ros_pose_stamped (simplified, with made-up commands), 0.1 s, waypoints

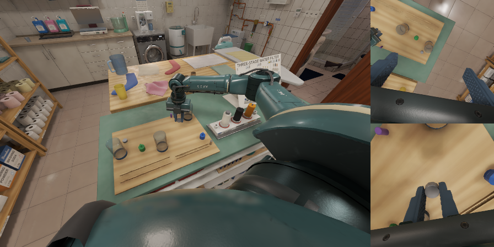R 511 -291 100, 1 1 -100, -67 -74 -1, 23. L 416 29 569, 0 0 -100, 0 100 0, 110. Base. Head -34 46. Camera 96 -46 564, 57 -39 -72, -57 -82 0
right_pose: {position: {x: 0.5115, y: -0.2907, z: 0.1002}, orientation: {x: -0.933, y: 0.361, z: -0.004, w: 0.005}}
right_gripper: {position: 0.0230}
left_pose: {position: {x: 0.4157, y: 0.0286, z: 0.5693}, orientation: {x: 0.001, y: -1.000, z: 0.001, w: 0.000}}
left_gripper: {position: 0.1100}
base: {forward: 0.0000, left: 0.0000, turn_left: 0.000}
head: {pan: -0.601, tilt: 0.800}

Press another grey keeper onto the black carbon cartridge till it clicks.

right_pose: {position: {x: 0.5040, y: -0.3390, z: 0.1142}, orientation: {x: -0.931, y: 0.365, z: -0.005, w: -0.001}}
right_gripper: {position: 0.0116}
left_pose: {position: {x: 0.4158, y: 0.0285, z: 0.5685}, orientation: {x: 0.001, y: -1.000, z: 0.001, w: 0.000}}
base: {forward: 0.0001, left: 0.0004, turn_left: 0.000}
head: {pan: -0.598, tilt: 0.797}
